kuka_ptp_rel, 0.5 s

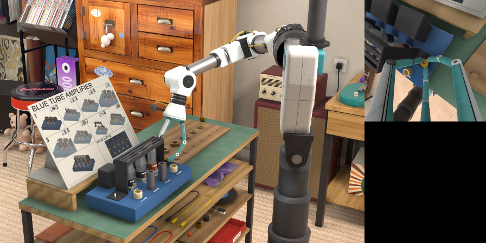R joints 54 68 -75 109 -98 54 -26, 456 -189 77, 19 37 -91, -40 -82 -42, 17, tips 0 -14 197, 13 5 198, -14 10 199. Torso joints 488. Base. Camera 149 1747 992, 12 -92 -37, -99 -13 1

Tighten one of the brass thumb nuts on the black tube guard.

PTP_REL {A1 -13.90, A2 -4.26, A3 16.83, A4 9.32, A5 -21.65, A6 12.64, A7 69.36}
GRIP(1.3)
SET_thumb({thumb_x 0.0, thumb_y 4.1, thumb_z -1.7})
SET_index({index_x -5.3, index_y -2.6, index_z -1.9})
SET_middle({middle_x 4.2, middle_y -2.5, middle_z -1.9})
